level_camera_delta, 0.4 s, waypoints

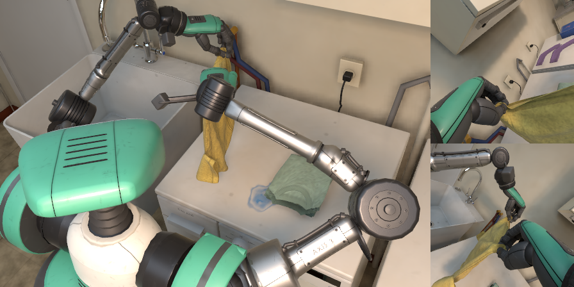R -60 624 740, 0 94 35, 0 -35 94, 0, tips 16 48 121, 19 61 126, 4 55 124, -12 53 122, -28 55 109. L -36 627 931, 33 94 9, -91 34 -24, 0, tips 15 -49 120, 22 -56 125, 3 -57 125, -12 -52 121, -27 -54 109. Base. Camera 1831, -6 71 70, 100 9 0

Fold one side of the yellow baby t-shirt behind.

R508499507501499498500t502522488i500479492m500494497r500500500l500500500 L495499508500495500500t504480488i499516493m501508496r500500500l500500500 B500500500
